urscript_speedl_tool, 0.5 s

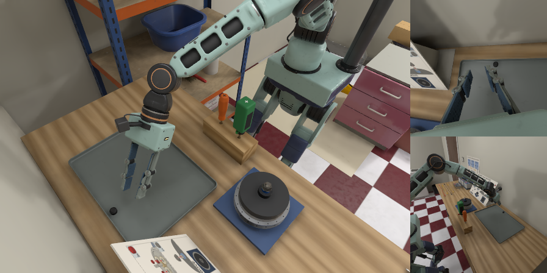R -167 570 311, -30 79 -54, -86 2 51, 36. Base. Camera 697, 2 77 64, 100 -2 0

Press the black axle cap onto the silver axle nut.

speedl(in_tool([-0.002, 0.098, 0.116, -0.34, 0.23, 0.37]), a=5)
rq_move(188)
set_base([0.000, 0.000, 0.000])
